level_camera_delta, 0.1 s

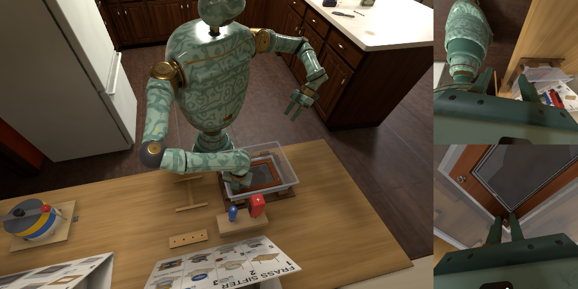R 63 806 396, -1 100 0, 96 1 -28, 18. L 352 718 748, -45 83 -32, 19 -26 -95, 57. Base. Camera 854, -2 78 62, 100 2 0

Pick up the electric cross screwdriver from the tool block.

R500497500500500500505 L500500500 B500500500
